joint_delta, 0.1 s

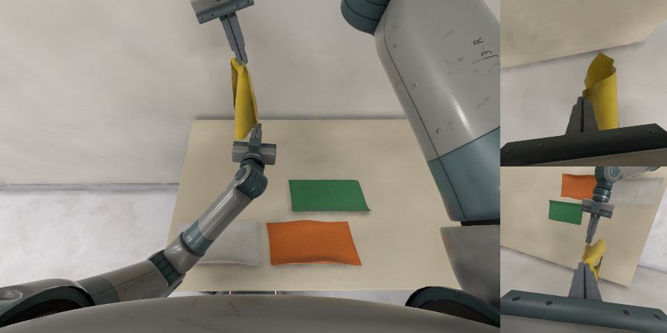R joints 107 -3 -96 57 96 -105 55, 697 23 1262, 7 -27 -96, -5 96 -28, 2. L joints 15 2 -45 112 -39 -61 45, 655 -25 1040, 97 -10 -21, 10 100 -1, 2. Torso joints 845. Base. Head 0 55. Camera 128 0 1559, 57 0 -82, 0 -100 0

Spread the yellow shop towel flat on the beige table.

R498506502509498508508498 L498518497509505508492498 B500500500
